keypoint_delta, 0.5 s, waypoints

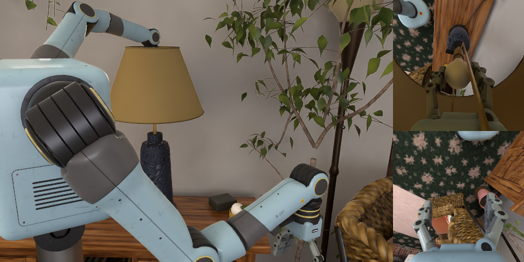R 256 542 707, -1 100 -1, -47 0 88, 104. L -181 231 1438, 4 100 1, -17 0 99, 55. Camera 812, 0 27 96, 100 -1 0

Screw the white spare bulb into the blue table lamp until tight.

R500500500 L501501500495499515503499486
